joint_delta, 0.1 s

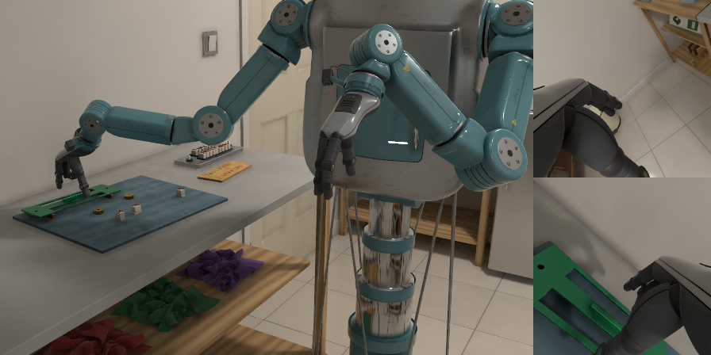R joints 29 25 61 65 -32 -67 35, 295 -745 903, 0 0 -100, -12 -99 0, 66, tips 15 -9 124, 15 102 125, 6 43 74. L joints 47 6 -41 113 10 -115 44, 469 56 1106, 0 0 -100, -100 0 0, 96, tips 15 12 123, 21 -106 124, 4 -106 125. Torso joints 415. Base. Camera 1332 414 1406, -83 -47 -31, -49 87 0

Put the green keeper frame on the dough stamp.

R497501502479499519511493t500506500i500495500m500500500 B500500500
